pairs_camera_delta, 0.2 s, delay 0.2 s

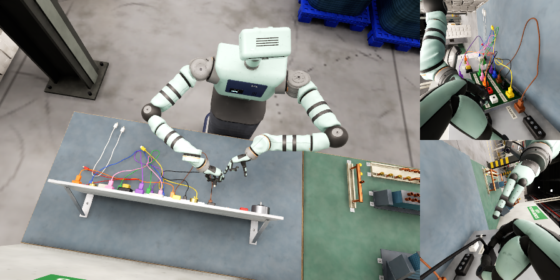R 25 200 1103, 2 78 62, 99 4 -10, 6, tips 15 26 91, 15 51 92, 5 37 53. L 120 159 1102, -12 92 36, 99 12 2, 60, tips 13 10 103, 13 -89 104, 5 -37 62. Base. Camera 1290, 6 -35 -93

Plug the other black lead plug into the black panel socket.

R: position x=-8 y=+46 z=-22 rotation rx=+1.4 ry=-5.3 rz=+6.5 grip=-6 thumb thumb_x=+2 thumb_y=+20 thumb_z=-13 index index_x=+4 index_y=-19 index_z=-14 middle middle_x=+0 middle_y=+0 middle_z=+0 | L: position x=-35 y=+51 z=-22 rotation rx=-18.3 ry=-3.0 rz=-2.4 grip=+1 thumb thumb_x=+0 thumb_y=+0 thumb_z=+1 index index_x=+0 index_y=-1 index_z=+0 middle middle_x=+0 middle_y=+0 middle_z=-1 | base forward=+0 left=+0 turn_left=+0.0
